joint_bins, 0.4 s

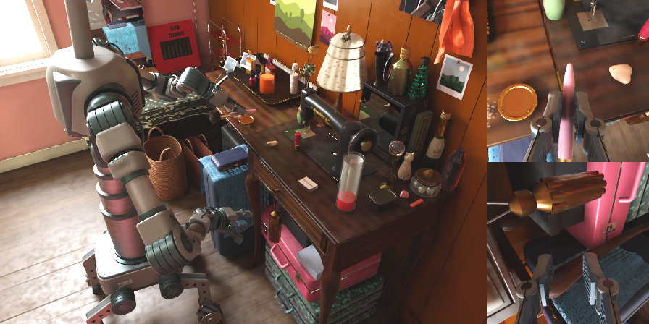R joints 19 55 -74 109 -42 -37 13, 401 -202 588, 78 30 -55, -55 -7 -83, 31. L joints 49 24 -57 132 11 -100 -123, 488 45 884, 75 -14 -65, -18 -98 0, 12. Torso joints 271. Base. Camera 72 -1133 1619, 26 74 -62, 93 -35 -3

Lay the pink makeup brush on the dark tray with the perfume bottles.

128 128 128 128 127 128 129 83 133 154 156 102 154 157 113 0 128 128 128 128
